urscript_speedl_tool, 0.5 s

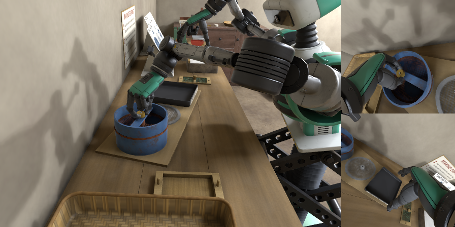R 100 220 1016, 0 100 0, -98 0 18, 96, tips 15 -12 123, 24 105 124, 6 106 125, -10 40 67, -22 39 60. L -86 369 686, -1 100 1, 82 0 57, 17, tips 14 -30 124, 24 -63 125, 6 -61 124, -10 -42 56, -22 -41 51. Base. Camera 486, 1 48 88, 100 -2 0

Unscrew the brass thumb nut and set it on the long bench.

speedl(in_tool([0.000, 0.000, 0.000, 0.00, 0.00, 0.00]), a=5) # right
rq_move(0) # right
set_thumb([0.000, 0.000, 0.000]) # right
set_index([0.000, 0.000, 0.000]) # right
set_middle([0.000, 0.000, 0.000]) # right
set_ring([0.000, 0.000, 0.000]) # right
set_little([0.000, 0.000, 0.000]) # right
speedl(in_tool([0.000, 0.004, -0.001, 0.01, 0.01, -2.07]), a=5) # left
rq_move(249) # left
set_thumb([0.000, 0.000, 0.000]) # left
set_index([0.000, 0.000, 0.000]) # left
set_middle([0.000, 0.000, 0.000]) # left
set_ring([0.000, 0.000, 0.000]) # left
set_little([0.000, 0.000, 0.000]) # left
set_base([0.000, 0.000, 0.000])
